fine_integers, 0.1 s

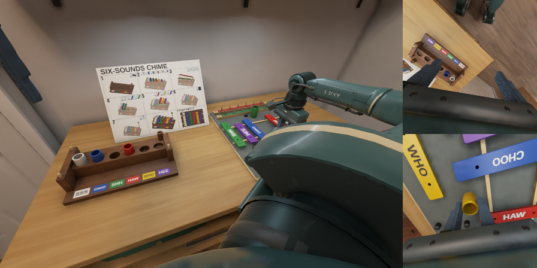R 177 -658 49, -1 -1 -100, 87 -49 0, 30. L 352 -2 369, 0 0 -100, 0 100 0, 110. Base. Head -48 38. Camera 87 -64 443, 52 -59 -62, -75 -67 0
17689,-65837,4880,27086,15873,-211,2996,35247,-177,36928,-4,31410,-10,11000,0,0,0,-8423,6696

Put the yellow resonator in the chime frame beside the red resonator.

18227,-65088,6780,27085,15874,-210,2418,35266,-155,36929,-4,31410,-10,11000,-29,4,-1,-8404,6685
